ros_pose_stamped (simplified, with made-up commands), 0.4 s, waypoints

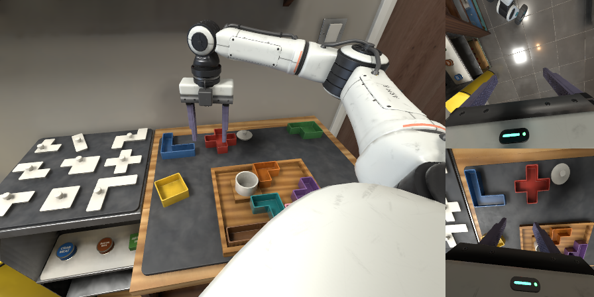R 480 -393 122, 0 0 -100, -78 -63 0, 74. L 322 416 127, 0 0 -100, -68 73 0, 128. Base. Head -48 40. Camera 127 -63 479, 52 -57 -64, -74 -67 0
right_pose: {position: {x: 0.4797, y: -0.3928, z: 0.1223}, orientation: {x: -0.902, y: 0.432, z: -0.001, w: 0.001}}
right_gripper: {position: 0.0745}
left_pose: {position: {x: 0.3224, y: 0.4164, z: 0.1266}, orientation: {x: -0.368, y: 0.930, z: 0.002, w: 0.002}}
left_gripper: {position: 0.1280}
base: {forward: 0.0000, left: 0.0000, turn_left: 0.000}
head: {pan: -0.832, tilt: 0.697}

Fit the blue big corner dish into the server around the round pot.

right_pose: {position: {x: 0.5079, y: -0.3760, z: 0.1111}, orientation: {x: -0.816, y: 0.578, z: -0.001, w: 0.001}}
right_gripper: {position: 0.0345}
left_pose: {position: {x: 0.3225, y: 0.4164, z: 0.1266}, orientation: {x: -0.368, y: 0.930, z: 0.001, w: 0.002}}
head: {pan: -0.829, tilt: 0.697}
